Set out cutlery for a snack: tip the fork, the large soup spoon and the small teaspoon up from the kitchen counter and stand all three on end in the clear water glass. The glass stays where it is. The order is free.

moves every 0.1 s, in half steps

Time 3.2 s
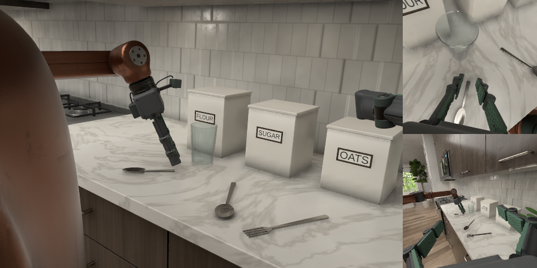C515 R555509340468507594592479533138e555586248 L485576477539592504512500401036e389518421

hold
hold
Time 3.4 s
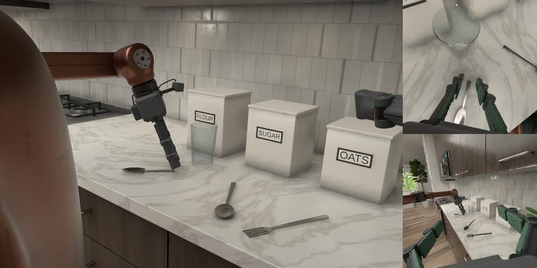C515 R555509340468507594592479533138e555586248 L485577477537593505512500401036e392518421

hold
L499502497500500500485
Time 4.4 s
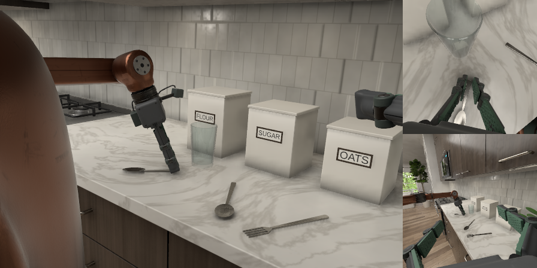C515 R555509340468507594592479533138e555586248 L485581477537593505512500401017e391520421

hold
L500502500501500498500
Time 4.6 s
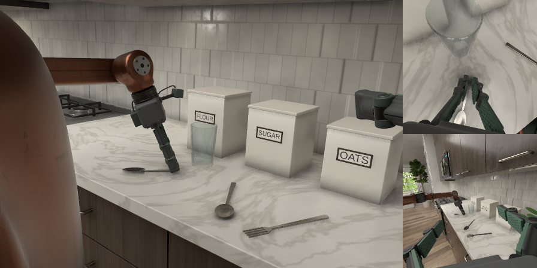C515 R555509339468507594592479533138e555586248 L485581477537593505512500401012e391520421

L500486500502498494500
L499466504504496489500
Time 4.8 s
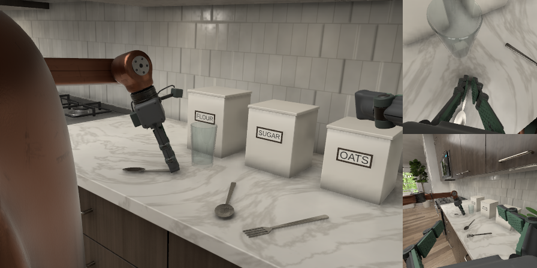C515 R555509340468507594592479533138e555586248 L485580477538592506513501401011e390520421

L497432507509492478500
R499498497 L496404511512488468500
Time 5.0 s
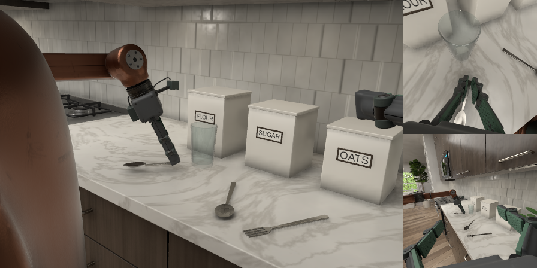C515 R555509340468507594592479533138e555586248 L484574478544589509516503401011e387519421

L501384513515486461500
L507376516516486459500
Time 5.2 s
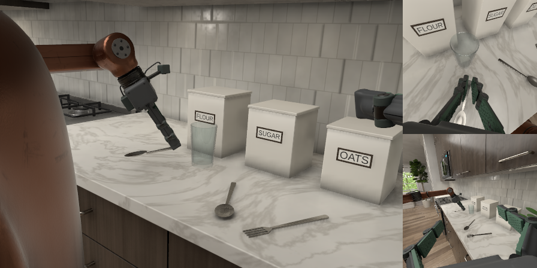C515 R555508339468507594592479533138e555586248 L484563479554582516521506402011e379517420

L515378517516486459500
L521382517516486459500
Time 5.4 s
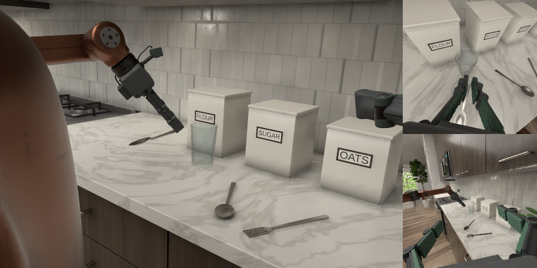C515 R555509339468507594592479533138e555586248 L486552481563574523526508404011e373515418

L528390517516486459500
L531398519516486459500
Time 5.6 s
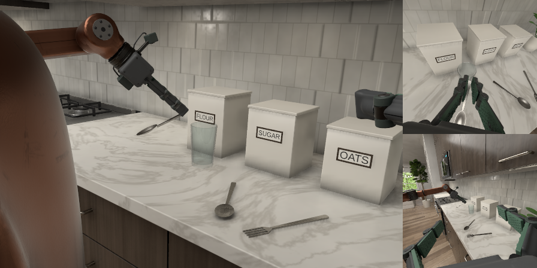C515 R555509339468507594592479533138e555586248 L489542482571564530531509405011e370514417

L533408519516486459500
L535416520516486459500
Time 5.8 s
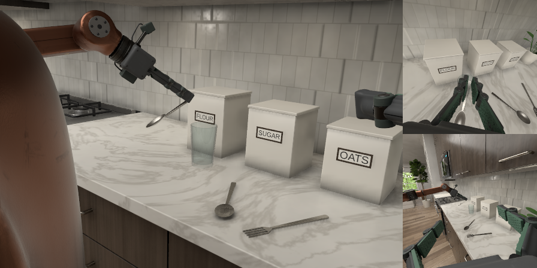C515 R555509340468507594592479533138e555586248 L491536484576556534535509407011e368514417

L535424520516484459500
L538436519516484459500
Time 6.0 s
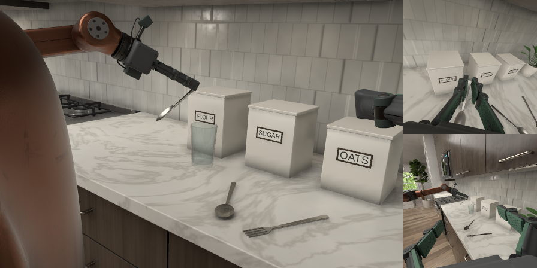C515 R555509340468507594592479533138e555586248 L495527486581541542543509410011e367515416

L540446520517484462500
L541458520517486462500
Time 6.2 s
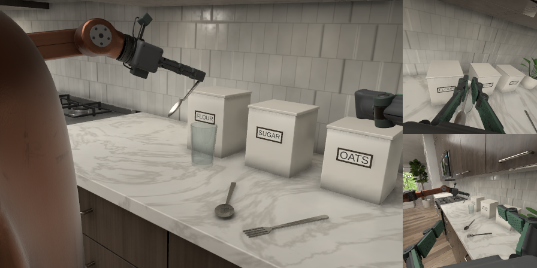C515 R555509339468507594592479533138e555586248 L499523488583529548548508413011e367516416

L540470520517486462500
L537484514515488461500e524548505
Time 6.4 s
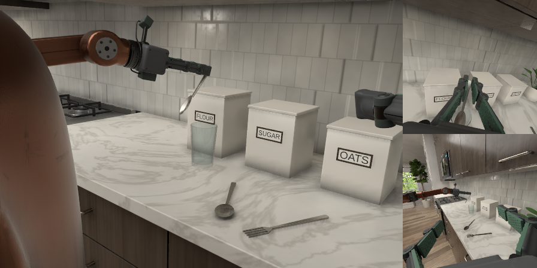C515 R555509340468507594592479533138e555586248 L502520490583516553553507415011e369518417

L531494510514488463500e529598498
L521502508514486463500e537646488
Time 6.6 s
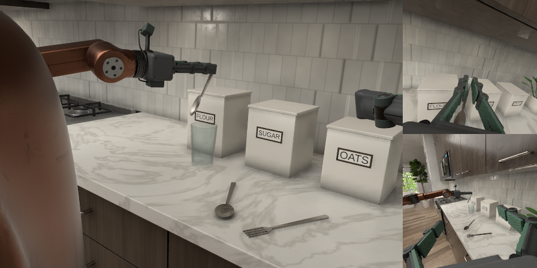C515 R555509339468507594592479533138e555586248 L505520490583506555555505416011e372524417

L504506512513484466500e539658477
L494508510511486472500e535638471
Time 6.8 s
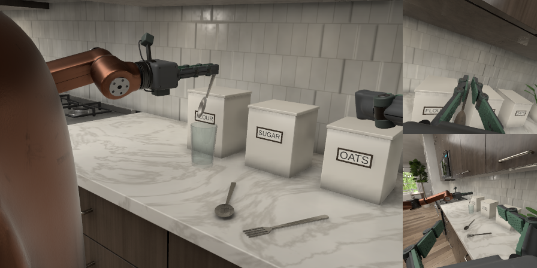C515 R555509340468507594592479533138e555586248 L506520491580493559559502420011e375538416

L492506510507490481500e527596474
L497502503e517552485
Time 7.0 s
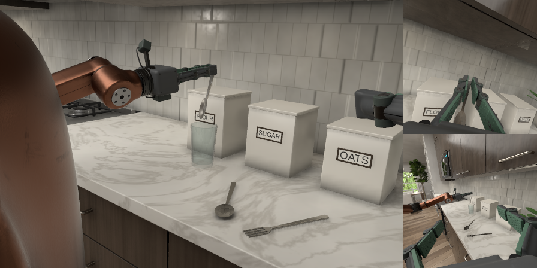C515 R555508340468507594592479533138e555586248 L505521492578487561562500421011e377548413

Le508520495
hold
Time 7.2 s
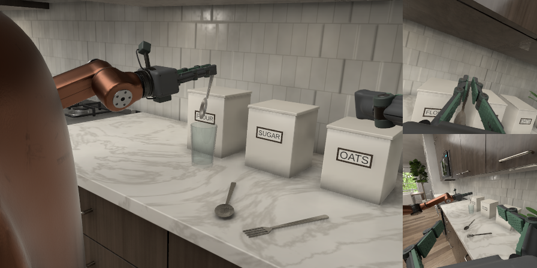C515 R555509340468507594592479533138e555586248 L505521492578486562562500422011e378550412

L501498498
hold
hold
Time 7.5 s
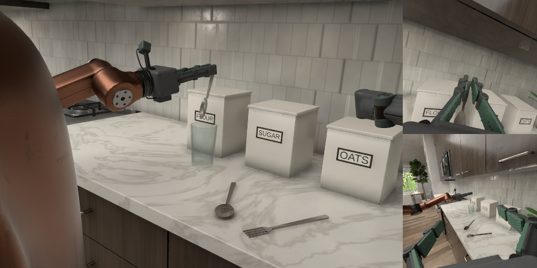C515 R555509340468507594592479533138e555586248 L505521492578486562562500422011e378550413

L499518497
L497538497
